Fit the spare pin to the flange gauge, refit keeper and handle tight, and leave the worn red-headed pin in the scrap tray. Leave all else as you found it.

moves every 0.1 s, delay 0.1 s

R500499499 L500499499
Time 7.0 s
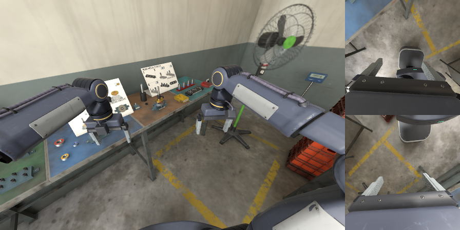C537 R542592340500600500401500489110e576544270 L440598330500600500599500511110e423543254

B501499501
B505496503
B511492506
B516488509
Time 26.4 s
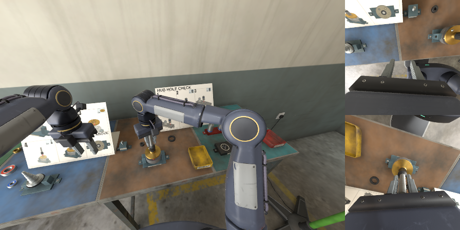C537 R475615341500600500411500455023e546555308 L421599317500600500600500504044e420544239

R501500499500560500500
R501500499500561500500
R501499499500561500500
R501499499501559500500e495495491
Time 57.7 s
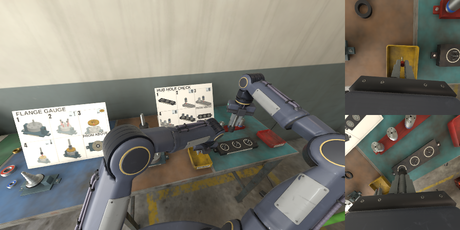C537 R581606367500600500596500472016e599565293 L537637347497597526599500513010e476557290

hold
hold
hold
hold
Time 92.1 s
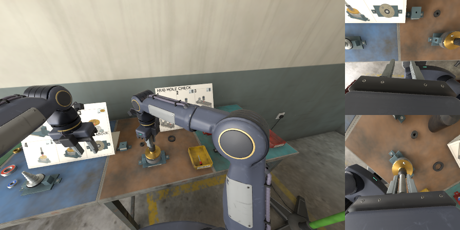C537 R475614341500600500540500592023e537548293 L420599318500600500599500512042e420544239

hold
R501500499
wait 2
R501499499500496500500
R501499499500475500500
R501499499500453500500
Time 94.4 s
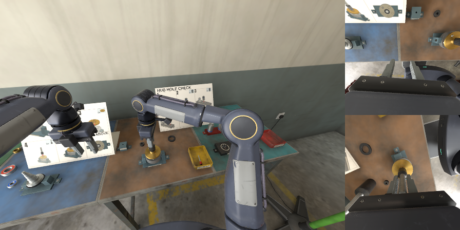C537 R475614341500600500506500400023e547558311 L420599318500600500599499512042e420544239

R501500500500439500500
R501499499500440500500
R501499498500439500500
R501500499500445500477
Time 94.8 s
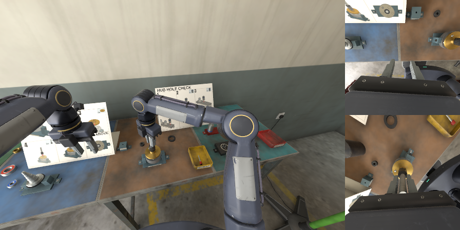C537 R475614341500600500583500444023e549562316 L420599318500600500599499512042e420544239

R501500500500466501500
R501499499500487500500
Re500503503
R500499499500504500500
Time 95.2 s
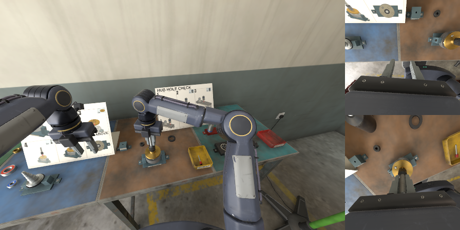C537 R475614341500600500598500482016e550565318 L420599318500600500599500512042e420544239

R500499499500525500500
R500499499500548500500
R500499499500559500500
R500499499500561500500e496490489
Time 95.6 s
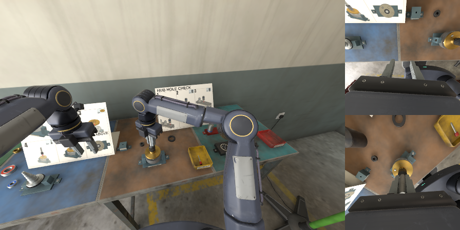C537 R475615341500600500580500440016e549563317 L420599318500600500599500512042e420544239

R500499499500561500500
R500499499500561500500
R500499499500561500500
R500499499500561500500e494492491
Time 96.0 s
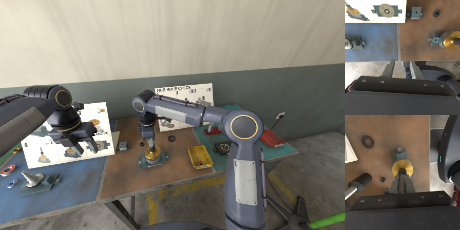C537 R475614341500600500502500400016e548558311 L420599318500600500599500512042e420544239

R500499499500560500500
R500499499500560500500
R500499500500560500500
R500499500500561500500
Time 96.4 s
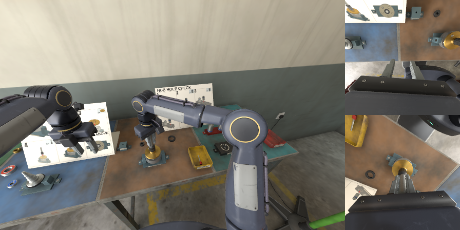C537 R475615341500600500423500436016e546555307 L420599318500600500599500512042e420544239

R500499500500560500500
R500499500500560500500e494496492
R500499500500560500500
R500499500500560500500
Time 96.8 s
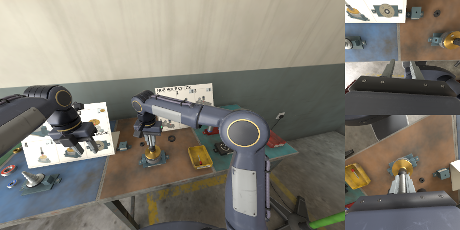C537 R475615341500600500402500521016e543552302 L420599318500600500599500512042e420544239

R501499500500560500500
R501499500500560500500
R501499500500561500500
R501499499500559500500
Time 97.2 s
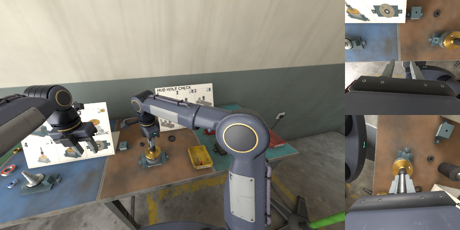C537 R475615341500600500446500584016e540549297 L420599318500600500599500512042e420544239

R501499499500561500500e494497493
R501499499500557500510
R501499499500536500508
hold
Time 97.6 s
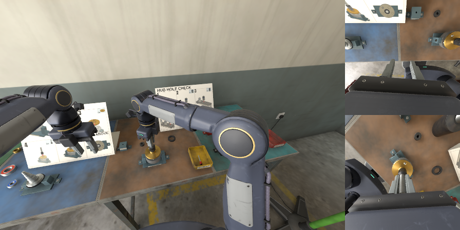C537 R475615341500600500536500593016e537548294 L420599318500600500599500512042e420544239

hold
hold
hold
R501500499500475500500
R501500499500450500500
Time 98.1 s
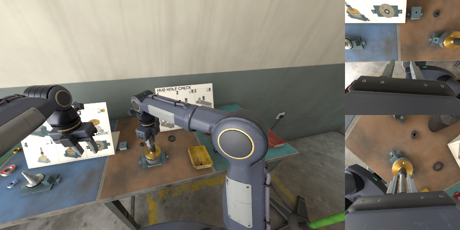C537 R475615341500600500540500592024e537548293 L420599318500600500599500512042e420544239

R501499499500441501500
R501499499500439501500
R501499499500440500500
R501500499500440500500
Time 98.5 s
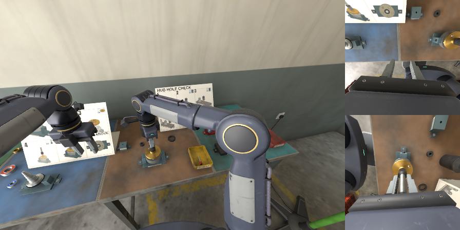C537 R475615341500600500452500588024e540549297 L420599318500600500599499512042e420544239

R501499500500439500500e508506513
R501499499500439500500
R501499499500440500500
R501500499500441500500
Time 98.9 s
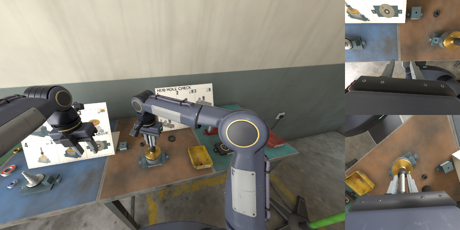C537 R475615341500600500401500516024e543551302 L420599318500600500599499512042e420544239

R501500499500440500500
R501500499500440500500
R501499499500441500500e507510513
R501499499500440500500
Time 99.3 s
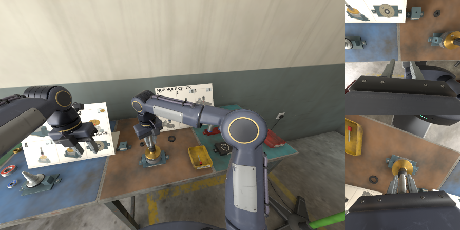C537 R475615341500600500426500433024e545554306 L420599318500600500599499512042e420544239

R501499499500439500500
R500499499500440500500
R501500499500441500500
R501500499500440500500
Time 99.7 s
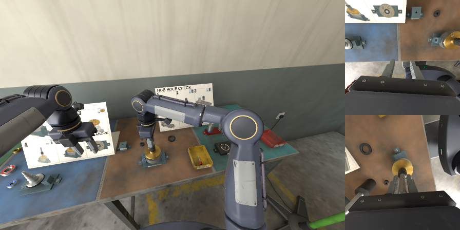C537 R475614341500600500495500400024e547558311 L420599318500600500599499512042e420544239

R501500499500440500500e505512514
R501499499500440500500
R501500499500440500500
R500499499500445500477
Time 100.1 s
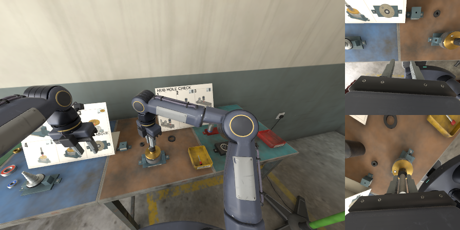C537 R475615341500600500582500443024e549562316 L420599318500600500599500512042e420544239

R500499499500465500500
R501499499500487501500
R501500499
R500500499500504500500
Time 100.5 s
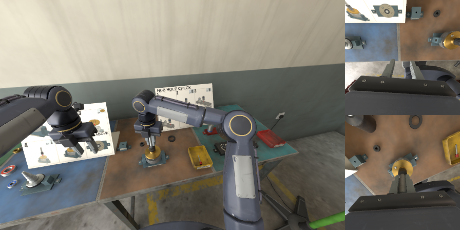C537 R475615341500600500598500482016e550565318 L420599318500600500599500512042e420544239

R500500499500525500500e499498497
R500500499500548500500
R500500499500558500500
R500500499500560500500
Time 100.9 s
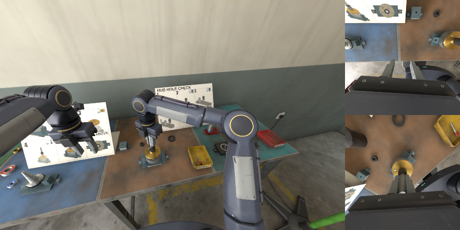C537 R475615341500600500580500440016e549563317 L420599318500600500599500512042e420544239

R500500499500561500500e496491490
R500500499500560500500
R500500499500561500500
R500500499500561500500
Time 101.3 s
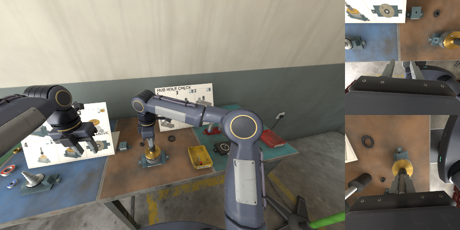C537 R475615341500600500502500400016e548559312 L420599318500600500599500512042e420544239

R500500499500560500500
R500500499500560500500e495493491
R500500499500560500500
R500500499500560500500
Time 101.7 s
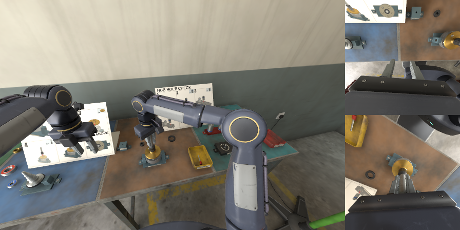C537 R475615341500600500431500428016e546555307 L420599318500600500599500512042e420544239

R500500499500560500500
R500500499500561500500
R500500499500561500500
R500500499500561500500e494496492
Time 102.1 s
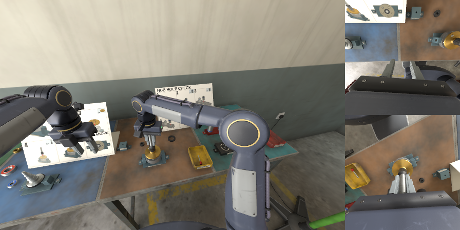C537 R475615341500600500402500520016e543552302 L420599318500600500599500512042e420544239

R500500499500561500500
R501500499500561500500
R501500499500560500500
R501500499500560500500
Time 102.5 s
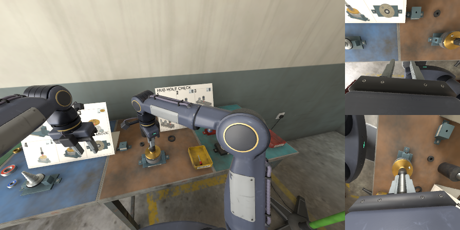C537 R475615341500600500455500589016e540549298 L420599318500600500599500512042e420544239

R500500499500560500500
R500500499500556500510
R500500499500536500507
R501500499500513500500
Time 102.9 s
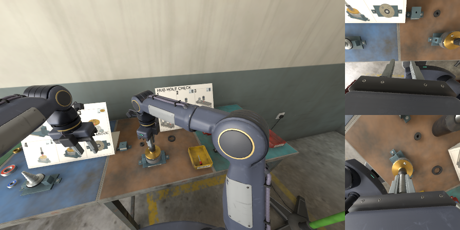C537 R475615341500600500536500593016e536548293 L420599318500600500599500512042e420544239

hold
hold
hold
hold
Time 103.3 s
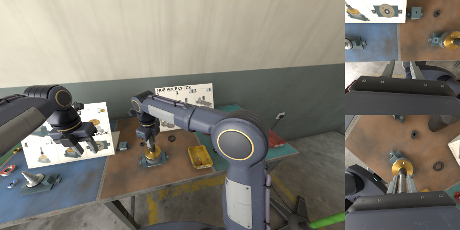C537 R475615341500600500540500592023e536547293 L420599318500600500599500512042e420544239

hold
R501499499500475500500e506502507
R501499499500450500500
R501499500500441500500
R501500499500441500500
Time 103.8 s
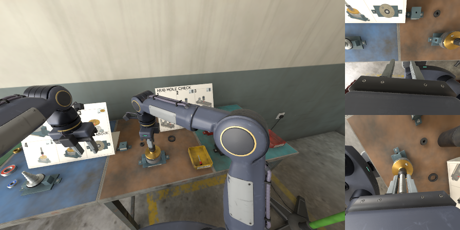C537 R475615341500600500495500600023e538548295 L420599318500600500599499512042e420544239

R501500499500440500500
R501499499500440500500
R501499499500440500500
R501499499500440500500e508507513
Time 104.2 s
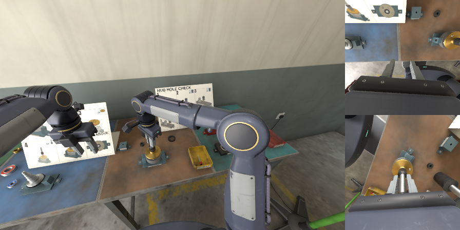C537 R475615341500600500426500568023e541550299 L420599318500600500599499512042e420544239

R501500499500440500500
R501500499500441500500
R500499499499441500500
R501499499500440500500
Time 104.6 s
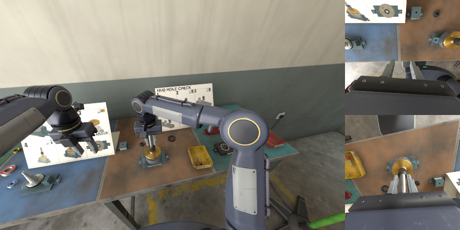C537 R475615341500600500403500475023e544553303 L420599318500600500599499512042e420544239

R501500499500440500500
R501499499500440500500e506510513
R501499500500440500500
R501500499500440500500
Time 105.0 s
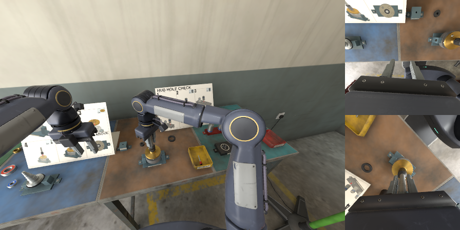C537 R475615341500600500458500409023e546556308 L420599318501600500599499512042e420544239

R501500499500440500500
R501500499500441500500
R501499499500440500500e504512513
R500499499500440500500
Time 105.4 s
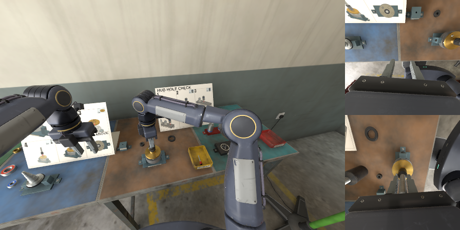C537 R475615341500600500545500411023e548559313 L420599318500600500599499512042e420544239

R501500499500442500500
R501499499500440500500
R501499499500440500500e503513512
R501500499500445501477
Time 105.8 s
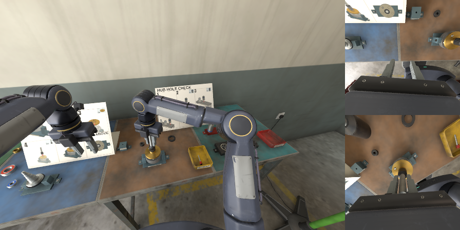C537 R475615341500600500598500479023e549564318 L420599318500600500599499512042e420544239

R501500499500466501500
hold
R500499499
hold
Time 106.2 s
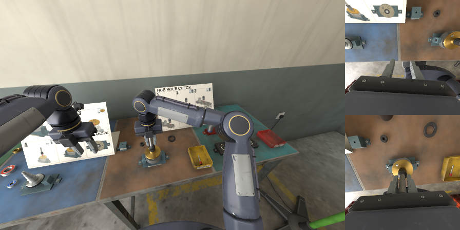C537 R475615341500600499598500520023e550568321 L420599318500600500599500512042e420544239

hold
hold
hold
hold
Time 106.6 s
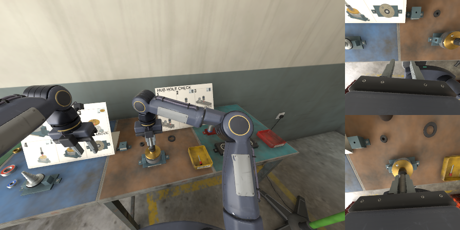C537 R475615341500600499598500519016e550568321 L420599318500600500599500512042e420544239

hold
R501499499500504500500
R501500499500524500500
R501500499500547500500
R500500499500559500500e498490491
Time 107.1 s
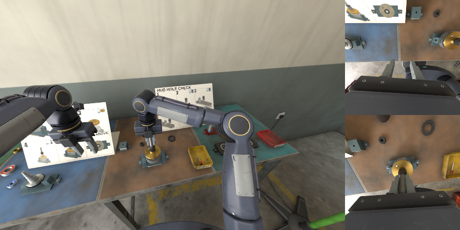C537 R475615341500600499600500505016e550567320 L420599318500600500599500512042e420544239

R500500499500559500500
R500500499500559500500
R500500499500561500500
R500500499500560500500
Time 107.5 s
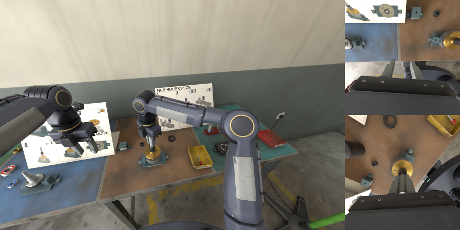C537 R475615341500600500567500426016e549562315 L420599318500600500599500512042e420544239

R500500499500560500500e495492491
R500500499500561500500
R500500499500559500500
R500500499500560500500
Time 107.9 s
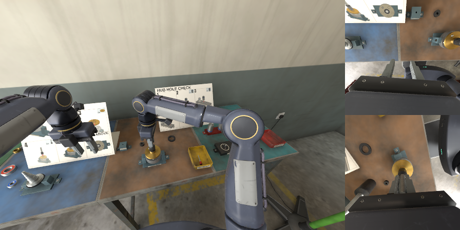C537 R475615341500600500484500401016e547557310 L420599318500600500599500512042e420544239

R500500499500560500500
R500500499500560500500e494494492
R500500500500560500500
R500499500499560500500
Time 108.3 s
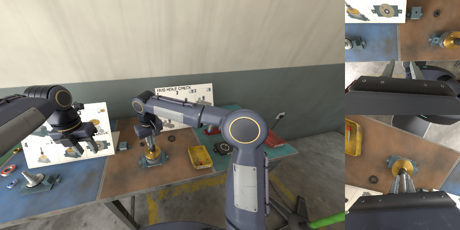C537 R475615341500600500413500451016e545554305 L420599318500600500599500512042e420544239

R500499500499560500500
R500499500500560500500
R500499500500560500500
R501499500500561500500
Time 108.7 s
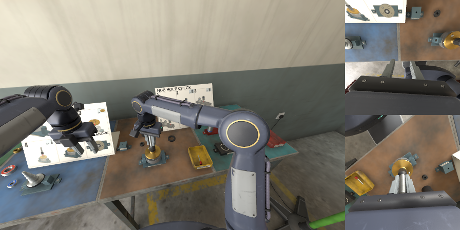C537 R475615341500600500407500536016e542551301 L420599318500600500599500512042e420544240

R501499500500560500500e494497493
R501499499500555500500
R501499499500551500500
R500499499500545500500
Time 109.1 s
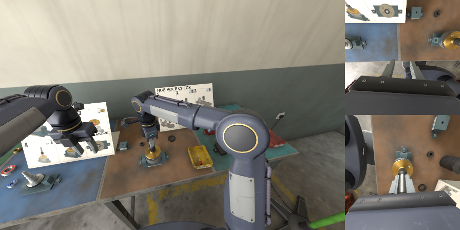C537 R475615341500600500468500595015e539549297 L420599318500600500599500512042e420544240

R501500499500540500500
R501500499500535500500
R501500499500527500500
R501499499500516500500
